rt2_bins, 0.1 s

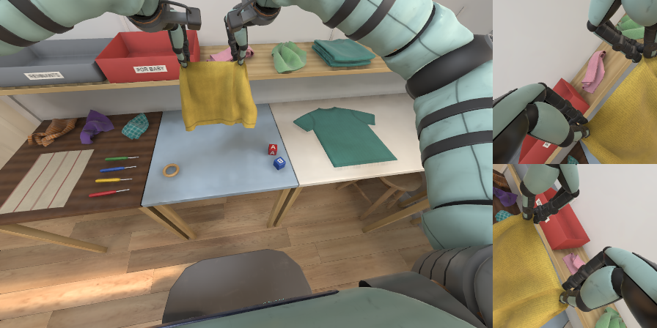R 544 -58 467, 21 0 -98, 89 41 19, 0, tips 13 29 105, 18 42 105, 2 39 105. L 544 64 467, 22 0 -98, -97 13 -22, 0, tips 13 -31 104, 18 -42 106, 4 -40 105. Base. Head -9 49. Camera 119 -12 632, 58 -10 -81, -15 -99 1

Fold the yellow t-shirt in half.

0 128 128 136 128 128 128 255 128 128 128 128 128 128 128 128 128 128 128 136 128 128 128 255 128 128 128 128 128 128 128 128 128 128 128 128 128 128
